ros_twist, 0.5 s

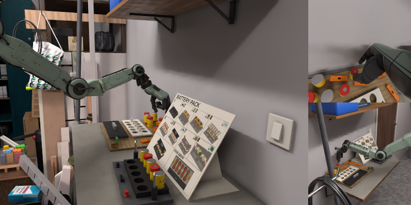R 788 -363 121, 24 5 -97, 19 -98 -1, 26, tips 20 25 149, 19 88 150, 8 52 89, -14 48 80. Base. Camera -422 -1006 453, 85 49 -20, 50 -87 2

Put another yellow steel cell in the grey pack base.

twist: {linear: {x: 0.006, y: 0.001, z: -0.016}, angular: {x: 0.00, y: 0.00, z: 0.00}}
gripper: {position: 0.026}
thumb: {thumb_x: 0.000, thumb_y: 0.000, thumb_z: 0.000}
index: {index_x: 0.000, index_y: 0.000, index_z: 0.000}
middle: {middle_x: 0.000, middle_y: 0.000, middle_z: 0.000}
ring: {ring_x: 0.000, ring_y: 0.000, ring_z: 0.000}
cmd_vel: {linear: {x: 0.000, y: 0.000}, angular: {z: 0.000}}
